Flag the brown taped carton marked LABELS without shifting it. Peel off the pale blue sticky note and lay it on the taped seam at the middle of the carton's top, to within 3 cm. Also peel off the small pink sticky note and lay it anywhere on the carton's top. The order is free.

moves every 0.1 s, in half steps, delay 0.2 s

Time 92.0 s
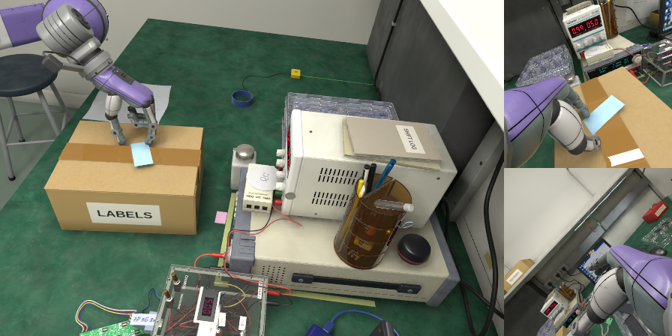C544 R367584300575507565566488425096t515488623i521606624m504606625r487607622e289651309 L454623401502597476400502498021t515478624i515428625m507456575r490460566e406597482

Li500503500
Lt500498500
hold
Lt500498500i501502500
hold
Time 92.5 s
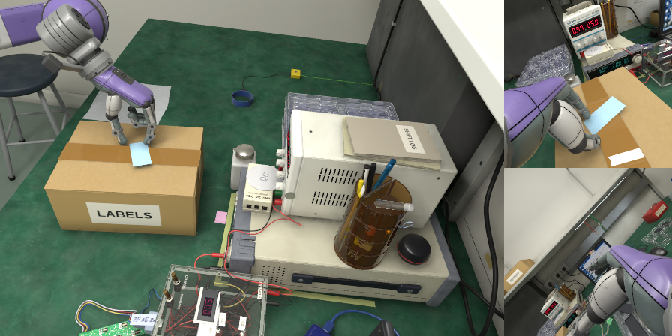C544 R367584300575507565566488425096t515488623i521606624m504606625r487607622e289651309 L454623401502597476400502498017t515476624i515431625m507457575r490460566e406597482

L496498497500502502500
L494496497i500501500
L493496495499500504500t499500500
L491498494i499500500
L492502497501500504500
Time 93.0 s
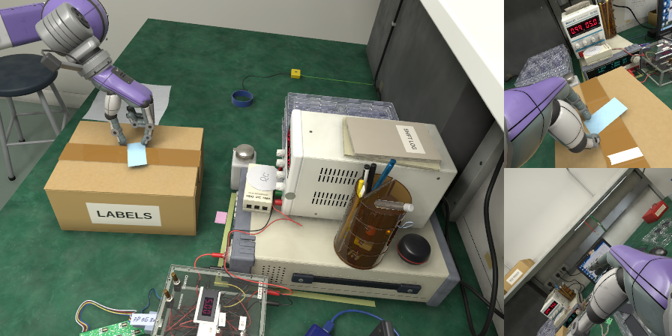C544 R367584300575507565566488425096t515488623i521606624m504606625r487607622e289651309 L453623400501597476400500499015t515474624i516432625m507457575r490460566e406597482

L494504497t500504500i499496500
L496504497t500506500i499493500
L494502499t501503500i500495500
L494502501t500505500i500492500
L494502501t500503500i500494500
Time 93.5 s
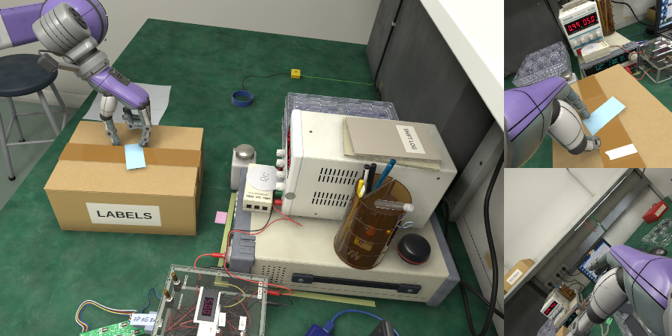C544 R367584300575507565566488425096t515488623i521606624m504606625r487607622e289651309 L451623399498597476400498498021t515479624i515428625m507456575r490460566e407597481

L494502501t500506500i500491499
L494502499t500503500i500494499
L494502499t500506500i500492500
L494500499
L494500501t500506500i500493500e500508498
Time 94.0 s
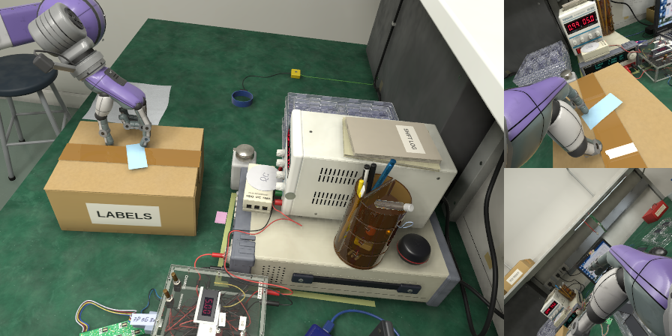C544 R367584300575507565566488425096t515488623i521606624m504606625r487607622e289651309 L449624399498597476400498498032t515484624i515418624m507456575r490460566e407597482

L496502501
L494502501t500505500i500494500
L494502499i500495500
L494502499t500505500i500494500
L494502499t500504500
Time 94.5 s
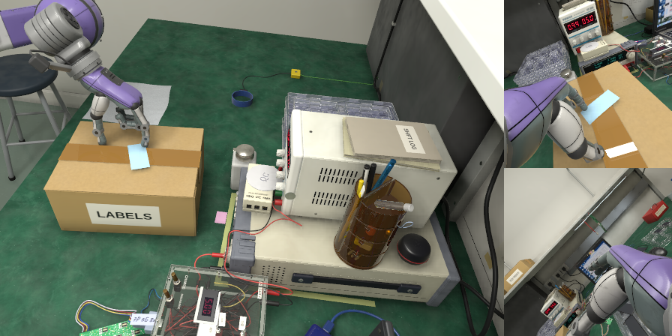C544 R367584300575507565566488425096t515488623i521606624m504606625r487607622e289652309 L448624399499597476400498498044t515492624i515410625m507456575r490460566e407598482

L494502501t500505500i500494500
L496502501t500504500
L496502501t500505500i500495500
L494502499t500505500i500496500
L494502499t500505500i500496500
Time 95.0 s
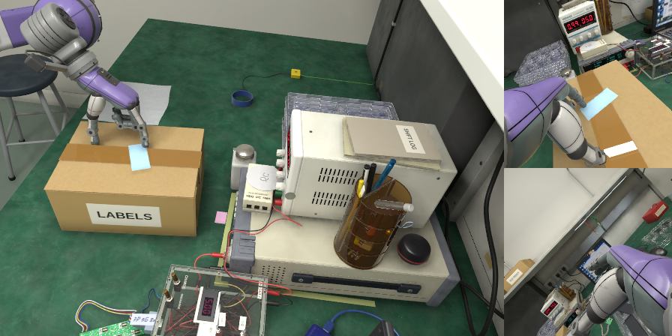C544 R367584300575507565566488425096t515488623i521606624m504606625r487607622e289652309 L446624399499597476400498498054t515499624i515402625m507456575r490460566e406598482

L496502499
L498500500
Li500501500
Li500503500
Li500503500
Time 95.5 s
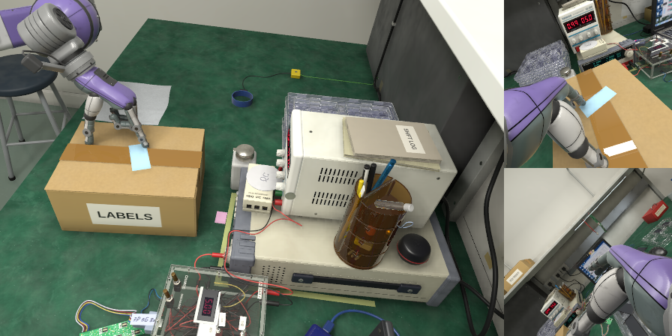C544 R367584300575507565566488425096t515488623i521606624m504606625r487607622e289652309 L445624399499597476400498498062t515504624i515398625m507456575r490460566e406598482

Li500503500
L500496500i500503500
L500488500
L500480500
L500472500
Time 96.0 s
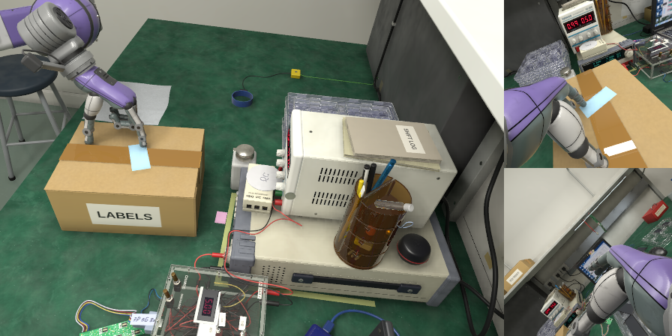C544 R367584300575507565566488425096t515488623i521606624m504606625r487607622e289652309 L445623399498597476400498498060t515504624i515402625m507456575r490460566e406598482

L500466500
L500464500
L500478500
hold
hold
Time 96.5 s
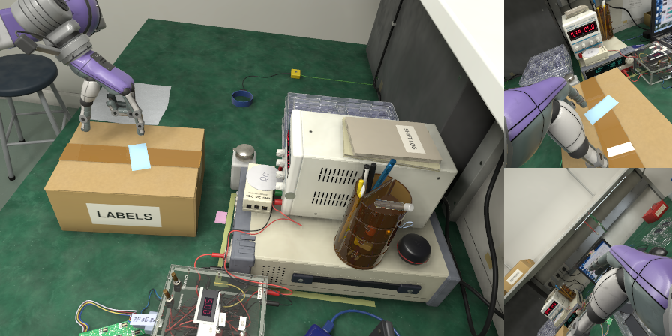C544 R367584300575507565566488425096t515488623i521606624m504606625r487607622e289652309 L445615399498597476400498498060t515504624i515403625m507456575r490460566e408597480

L509502497498492500500
L519502493498482498500
L530502489498472498500
L537502486498466498500
L541502485499462496500
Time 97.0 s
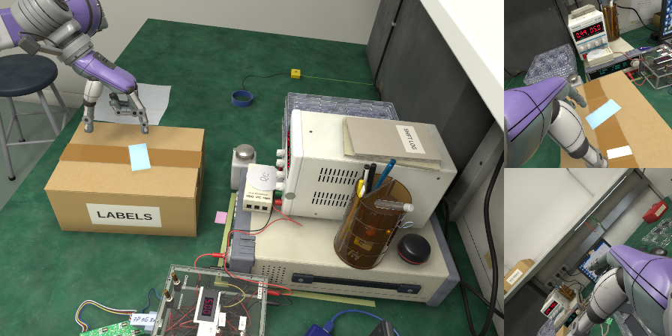C544 R367584300575507565566488425096t515488623i521606624m504606625r487607622e289652309 L448615398501597475401499490060t515504624i515403625m507456575r490460566e410596479

L541504485499462496500
L541504485499464496500
L541502485499462496500
L541502485499462496500
L542502483499462496500
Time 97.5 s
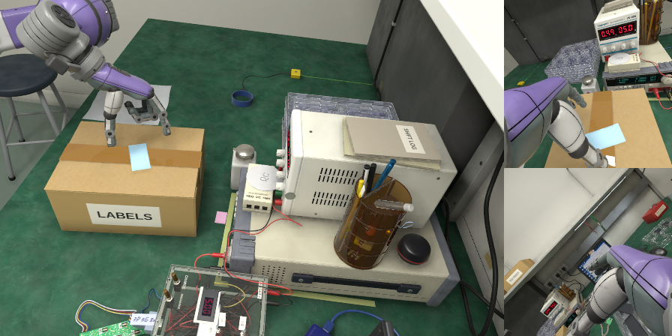C544 R367584300575507565566488425096t515488623i521606624m504606625r487607622e289652309 L459616395512596476410501457060t515504624i515403625m507456575r490460566e420591469

L541502485497462495500
L541504485497462495500
L542504483499462496500e527486448
Re497496506 L542504483498462498500e524474445
Re498498502 L542502483498462498500e520466447
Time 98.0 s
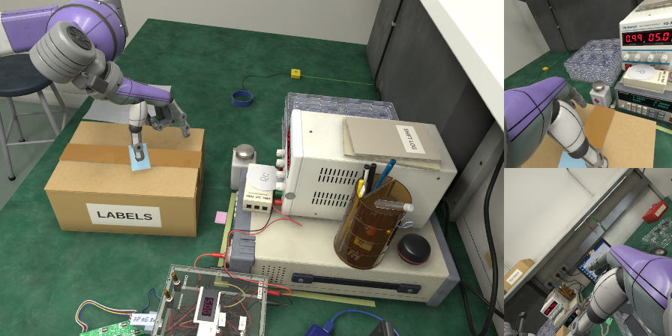C544 R367584300575507565566488425096t515488623i521606624m504606625r487607622e289652309 L471617391524595480430502428060t515504624i515403625m507456575r490460566e429588456

L543500485499462496500e516466446
L544500483499462496500e514468446
L542502483497464495500e512474445
L542502483497462495500e510478441
L542502483499462496500
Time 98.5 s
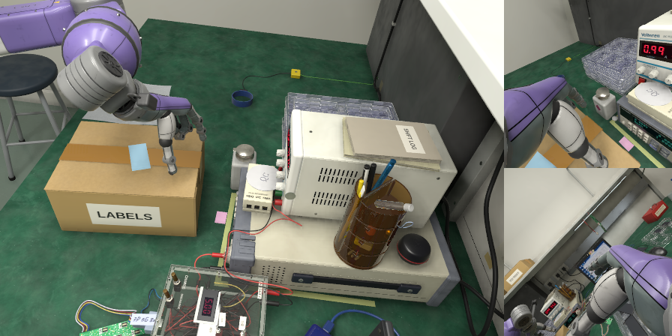C544 R367584300575507565566488425096t515488623i521606624m504606625r487607622e289652309 L483617387531594489460502408060t515504624i515403625m507456575r490460566e435580441

L542502483499464496500
L539504485499466496500
L533502488498472498500
L522502490498480498500
L511500496498490498500
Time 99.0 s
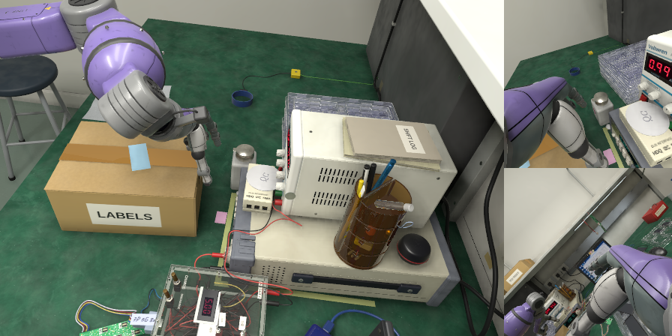C544 R367584300575507565566488425096t515488623i521606624m504606625r487607622e289651309 L494618383537593499492502400060t515504624i515403625m507456575r490460566e437577424

hold
hold
hold
hold
Li499498500
Lt501503500i500496500
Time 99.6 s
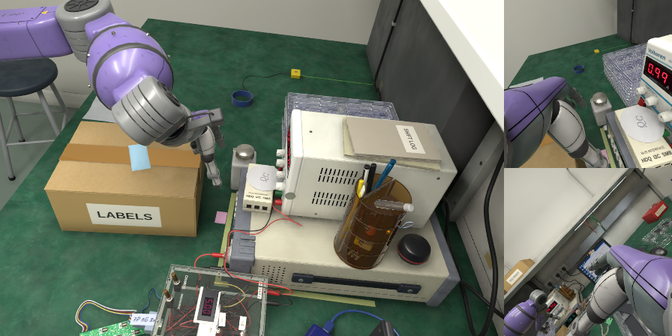C544 R367584300575507565566488425096t515488623i521606624m504606625r487607622e289652309 L496618382538593500499501400060t515504624i515402625m507456575r490460566e437577418

Lt500506499i500494499
Lt500507499i500494499
Li500496499
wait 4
L502508498501500506500t500492502i500510502
L504516499500500514500t500486502i500515502
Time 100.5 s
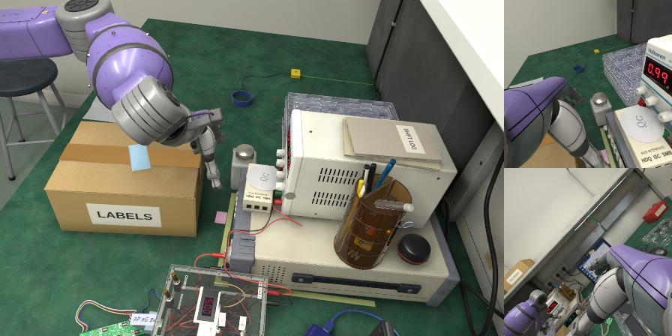C544 R367584300575507565566488425096t515488623i521606624m504606625r487607622e289652309 L496618382538593500499501400072t515512623i515395624m507456575r490460566e437577418

L509524497500502524500t500485499i500516496
L511528498501502531500t500489496i500512491
L513532498500502533500t500492491i501511484
L513534498501502531500t501489484i501510487
L508538499499500526500t501490486i500503492
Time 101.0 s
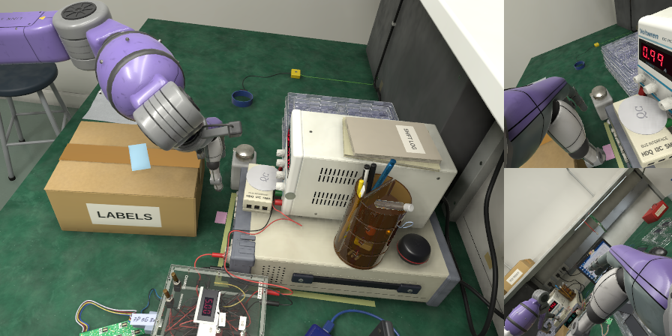C544 R367584300575507565566488425096t515488623i521606624m504606625r487607622e289652309 L497623382522598500498501400045t515495623i515415620m507456575r490460566e437578412

L506540499500500520500t500496492i500502498
L504542499500500514500t500497498
L502536498501502508500i501504499m500500499r500500499
L502520500t500498499i500501500r500501500
L502506502500500502500
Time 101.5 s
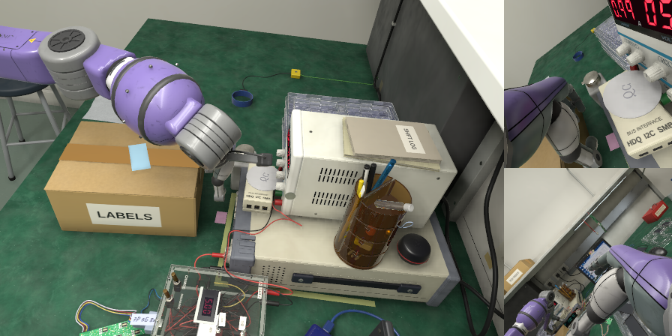C544 R367584300575507565566488425096t515488623i521606624m504606625r487607622e289652309 L498633381499600500497500400029t516484607i516424608m507456575r490460566e436584399

L500500500
Lm500500501
L500502500r500499500
L502514500
L502528500
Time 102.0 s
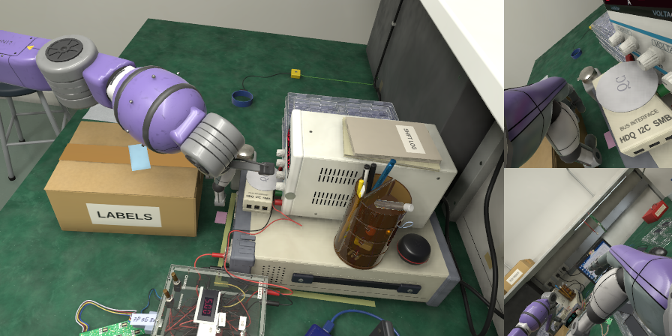C544 R367584300575507565566488425096t515488623i521606624m504606625r487607622e289651309 L498636381497600500496500400026t516482606i516425608m507457574r490460566e435586396

L502532500
L502532500
L500530500
L500532500
L500530500
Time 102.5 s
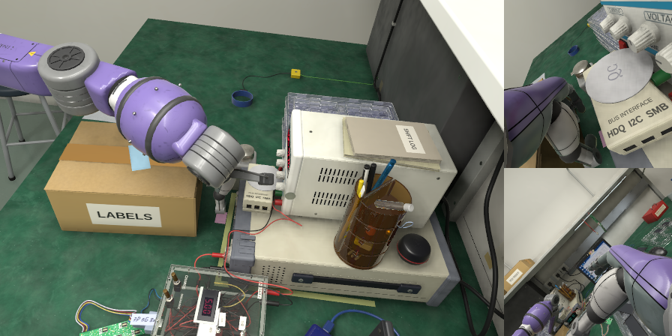C544 R367584300575507565566488425096t515488623i521606624m504606625r487607622e289652309 L498642382497600500496500400026t516482606i516425608m507456575r490460566e435590396

L500528500
L500516500
hold
hold
hold
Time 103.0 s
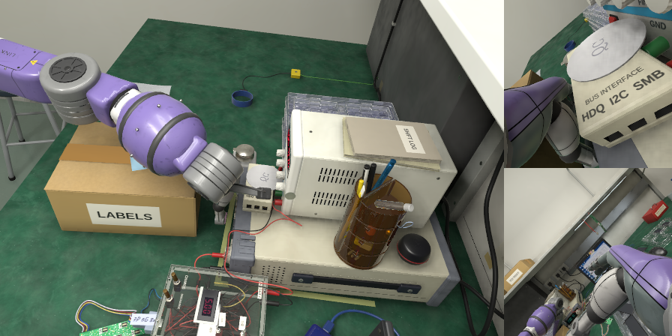C544 R367584300575507565566488425096t515488623i521606624m504606625r487607622e289652309 L498649382497600500496500400026t516482606i516425608m507456575r490459566e435593395

L500512500
L500526500
L500530500
L500528500
L500522500
L500516500
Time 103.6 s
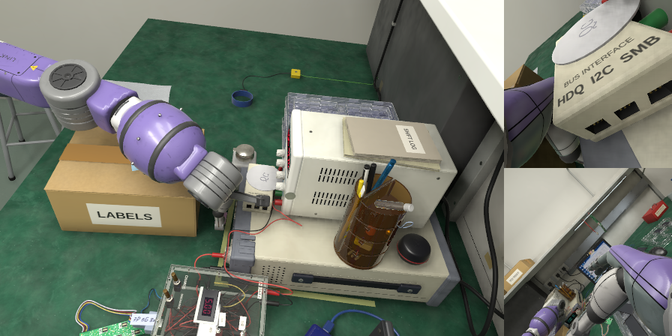C544 R367584300575507565566488425096t515488623i521606624m504606625r487607622e289652309 L498654382497600500496500400026t516482606i516425608m507456575r490459566e434596394

L500514500
L500514500
hold
hold
hold
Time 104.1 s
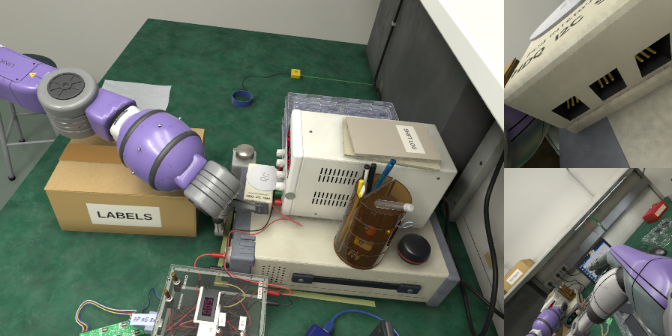C544 R367584300575507565566488425096t515488623i521606624m504606625r487607622e289652309 L498658382497600500497500400026t516482606i516425607m507456575r490459566e433599392

Lt501496500i501504500
hold
Li500504500
Lt500498500i500504501
Li500504501
Lt500497500i500504501
Lt500502500i501504501
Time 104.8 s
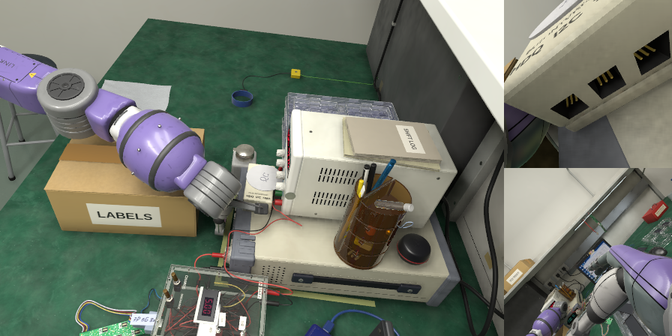C544 R367584300575507565566488425096t515488623i521606624m504606625r487607622e289652309 L498658382497600500496500400020t517478606i517430607m507456575r490459566e433599392

Li501504501
Li501505500
Li500505500
Lt500499500i500501500
L500504498t500496499i500502499m500500498r500500498
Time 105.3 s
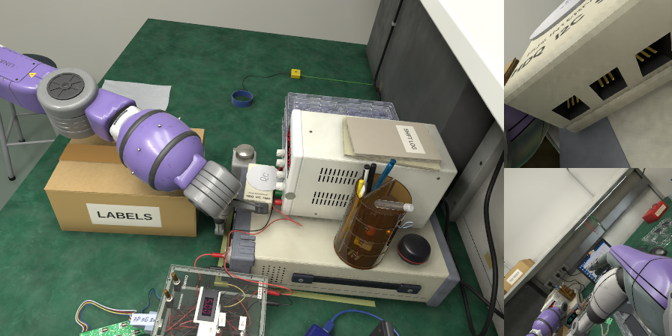C544 R367584300575507565566488425096t515488623i521606624m504606625r487607622e289652309 L498658382497600500497500400018t517479606i518436607m507456575r490459566e433599392

Lt500496499i500502499m500500497r500500497
Lt500496499i500504499m500500497r500500497
Lm500500497r500500497
Lm500500497r500500497
L500502500m500500497r500500497
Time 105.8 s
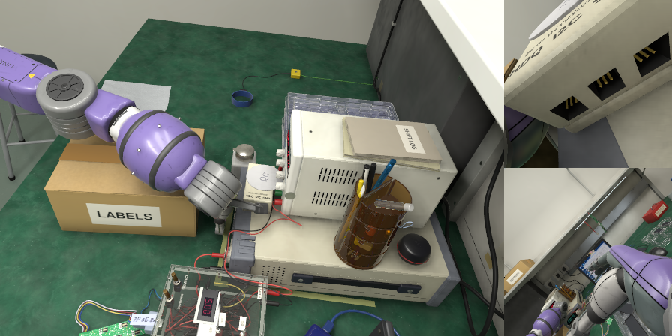C544 R367584300575507565566488425096t515488623i521606624m504606625r487607622e289652309 L498658382497600500496500400015t517476606i518436607m507456572r490459563e433599391

L500498500m500500497r500500497
L500492500t500497499i501505499m500500497r500499498
L500486502t500497500i500503500m500500497r500499498
L500480500t500497500i500503500m500499498
L500474500t501497501i500502502m500500508r500501508
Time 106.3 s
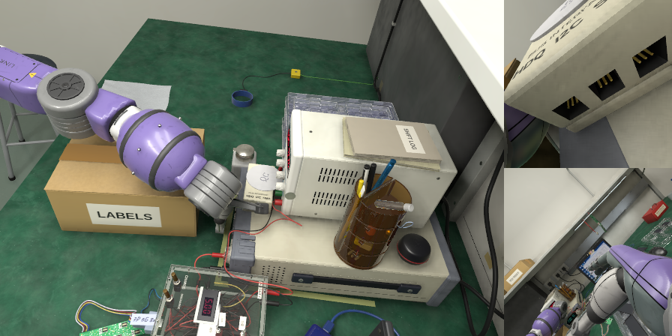C544 R367584300575507565566488425096t515488623i521606624m504606625r487607622e289652309 L498658382497600500496500400011t517474606i518440606m507456567r490459559e433599392

L500468500t500496501i500503502e505474509
L500476500t500495501i500504501
Lt500495500i501505500
Lt501495499i501504499
L500500500t500496499
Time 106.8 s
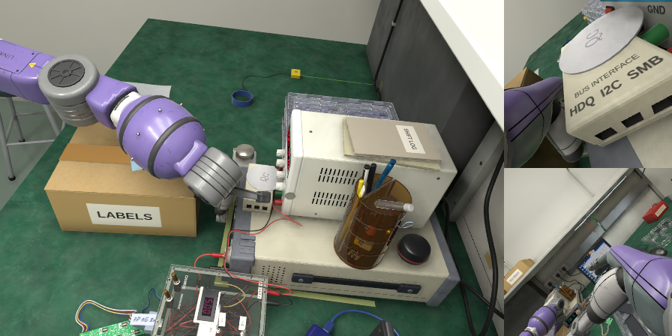C544 R367584300575507565566488425096t515488623i521606624m504606625r487607622e289651309 L498651382497600500496500400003t517468607i519445609m507457573r490460566e434594394

L500488500t500497500
L500470500t500497500i500501500
L500456500t500496500
L500448502t500495500
L500442500t500498500
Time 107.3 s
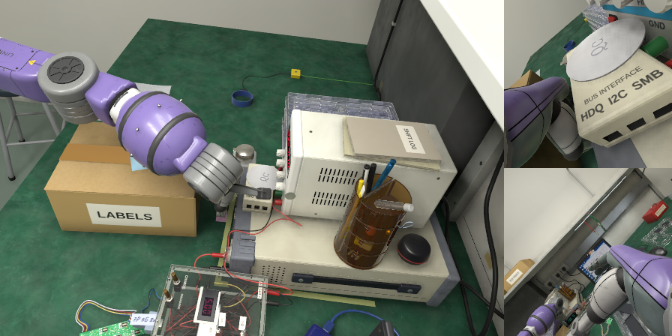C544 R367584300575507565566488425096t515488623i521606624m504606625r487607622e289651309 L498648381497600500496500400000t518462606i519448608m507456574r490460566e435592395

L500436500t500498498i500503498m500500499r500500499
L500440500m500500497r500500497
L500450500
L500470500m500500497r500500497
Lm500500497r500500497
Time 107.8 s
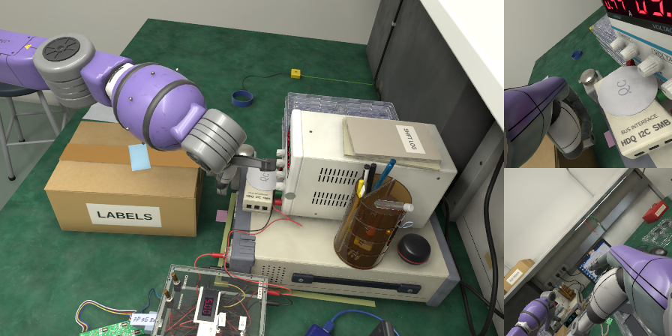C544 R367584300575507565566488425096t515488623i521606624m504606625r487607622e289651309 L498633382497600500496500400000t517460606i519449608m507456572r490459565e435585395

Lr500499498
hold
hold
Lt501500501i500500502
Lt501507510i497486514m499500501
Lt500528518i495464518m499500502r500501502
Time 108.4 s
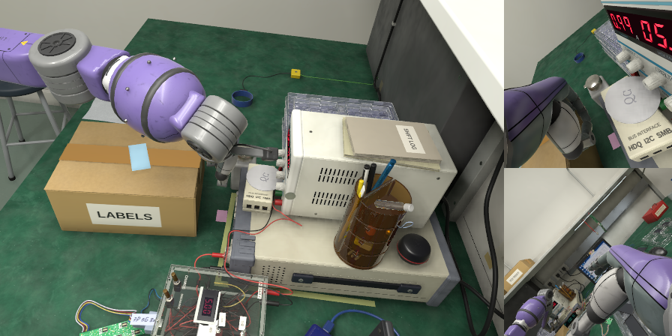C544 R367584300575507565566488425096t515488623i521606624m504606625r487607622e289651309 L498629382497600500496500400000t517460606i519449608m507456568r490459561e434583395

Lt497542515i496456511r500501504
Lt498537507i499464501m500500502r500501504
Lt500522500m500500504r500500503
Lt500511498i501492498
hold
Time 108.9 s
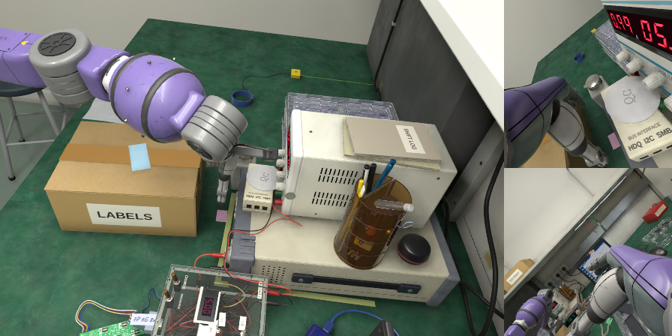C544 R367584300575507565566488425096t515488623i521606624m504606625r487607622e289651309 L498629382497600500496500400062t516505625i514399625m506456571r490460565e434583395

Lt499503499
hold
hold
L498506502t500498501i500508502
L498514502502500502500t500493501i500515502
L499518504501502504500t500488501i500517501
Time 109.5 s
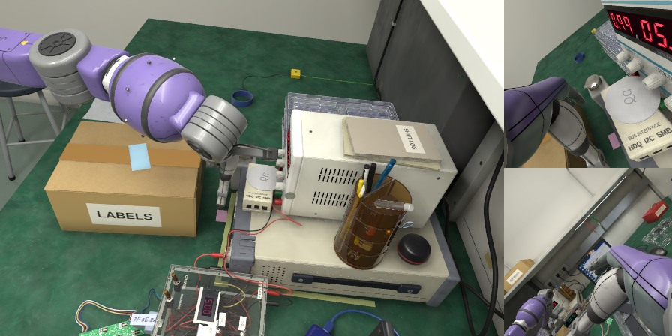C544 R367584300575507565566488425096t515488623i521606624m504606625r487607622e289651309 L498629382497600500496500400072t515512623i515394623m506456574r490460566e434583395

L500518502t500487501i500513500
L497516504500502502500i500512500
L497518504499502504500i500513500
L499520504t499497498i500512500
L500520502502500502500t499492499i500505500
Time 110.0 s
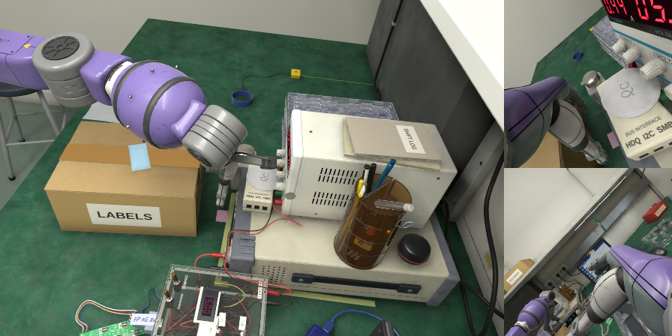C544 R367584300575507565566488425096t515488623i521606624m504606625r487607622e289651309 L498633382495600501495501400045t516496626i515417625m506456574r490460566e435585396

L500522502t500490500i500505500
L500524500t500489500i500503500
L500524500t500489500
L500522500t500499500i500503500
L500524500t501490498i501513497m500500498r500500498
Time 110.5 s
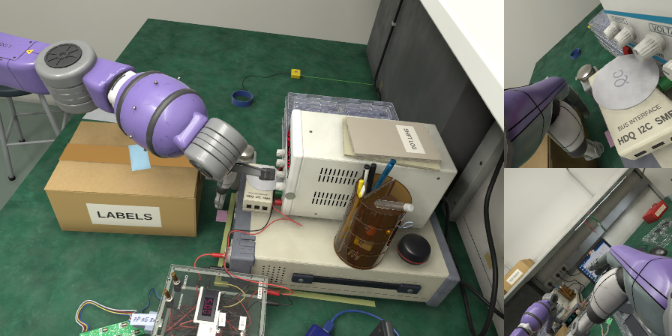C544 R367584300575507565566488425096t515488623i521606624m504606625r487607622e289651309 L498639383493600501495501400029t515486625i515429625m506456574r490460566e435588395

L500524500t500497500i499500500m500500501r500501500
L500524498i500498500m500500501r500500501
L500524500t499500500i499494501
L500524500t500499500
L500524500t500499500
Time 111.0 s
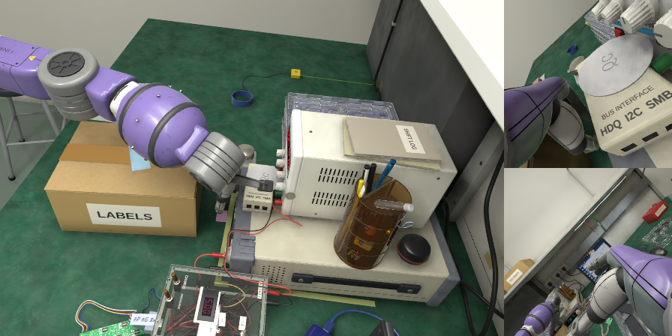C544 R367584300575507565566488425096t515488623i521606624m504606625r487607622e289651309 L498645383493600501495501400018t515478624i515432625m506456574r490460566e435591395

L500522500
L500518500
L500516500
L500516500
L500514500
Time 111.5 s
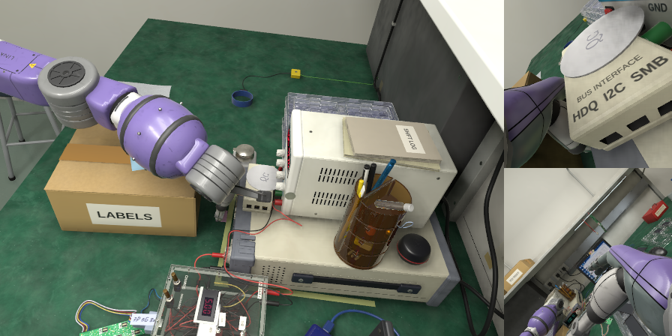C544 R367584300575507565566488425096t515488623i521606624m504606625r487607622e289651309 L498651383493600501495501400019t515477624i515430625m506456574r490460566e434595393

L500514500
hold
hold
Li500499500
hold
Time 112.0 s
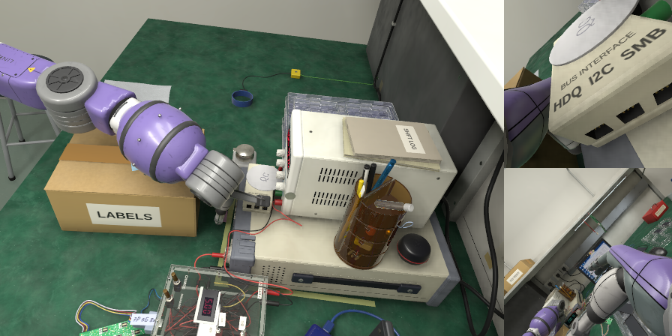C544 R367584300575507565566488425096t515488623i521606624m504606625r487607622e289651309 L498653383493600501495501400018t515476624i515430625m506456574r490460566e434596392

Lt500498500i500502500
Lt500496500i500504500
hold
L500510500i500505500
Lt500495500i500505500
Li500505500
Lt501495500i501506500
Lt501494500i501507500
Lt501494500i501508500
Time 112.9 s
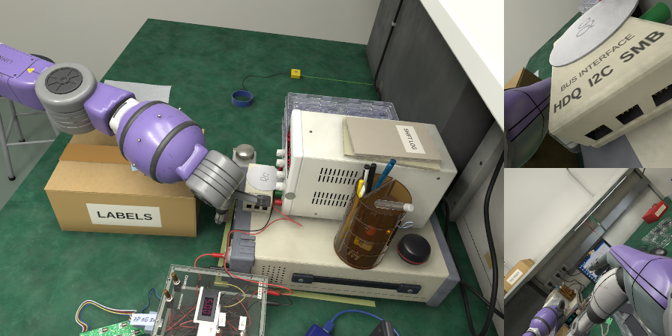C544 R367584300575507565566488425096t515488623i521606624m504606625r487607622e289651309 L498653383494600501495501400016t514475625i515433626m506456574r490460566e433597392

Lt500494499i501509499
Lt500494500i501510499
Lt500495500i502511499
Lt500496500i502511499
Lt500494500i502511498
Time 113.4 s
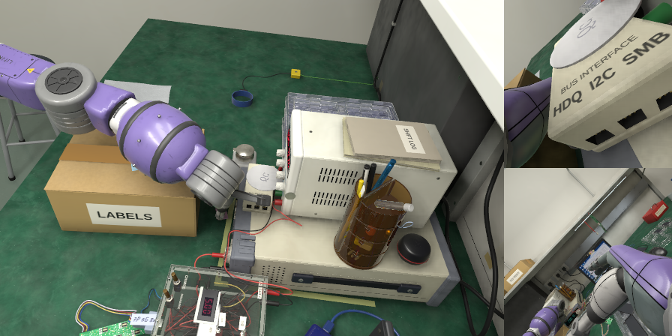C544 R367584300575507565566488425096t515488623i521606624m504606625r487607622e289651309 L498653384494600502495502400006t515467624i515437627m506456574r490460566e433597392

Lt500494499i501509498
Lt500493499
Lt500495499i501511498
Lt501491497i503515496m500500499r500500499
Lt501487496i503520494m500500497r500500497
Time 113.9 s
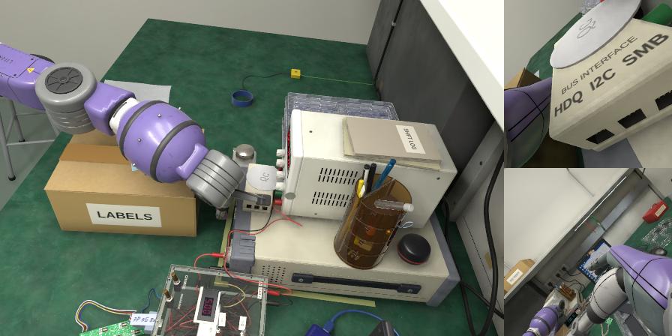C544 R367584300575507565566488425096t515488623i521606624m504606625r487607622e289651309 L498653383494600501495501400002t515465625i515440628m506456574r490460566e433597392

Lt502485495i504521493
Lm500500497r500500497
Lt501493497i502513495m500500497r500500497
Lm500500497r500500497
Lm500500497r500500497
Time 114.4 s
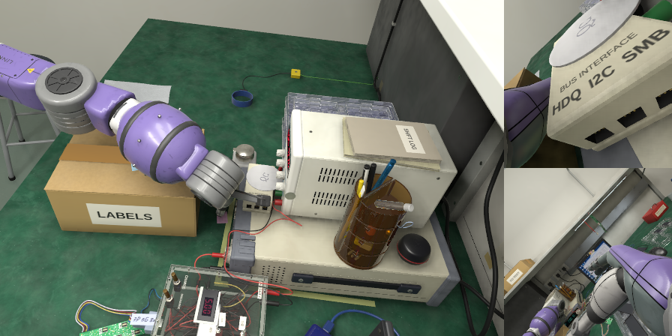C544 R367584300575507565566488425096t515488623i521606624m504606625r487607622e289651309 L498653383493600502495501400000t516458623i518448626m506456571r490459563e433597392

Lm500500497r500500497
Lm500500497r500499497
Lm500500497
L499508496m500500497r500499498
L499502496m500499498
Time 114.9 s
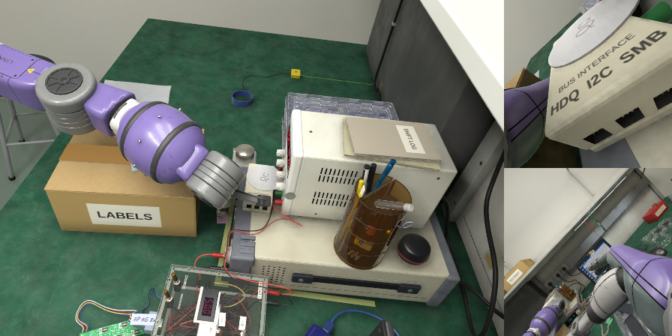C544 R367584300575507565566488425096t515488623i521606624m504606625r487607622e289651309 L498653383494600502495502400000t515459623i517449625m506456566r490459558e433597392

L499494496r499499499
L498482498
L498470502r500499499
L500462502
L500456500
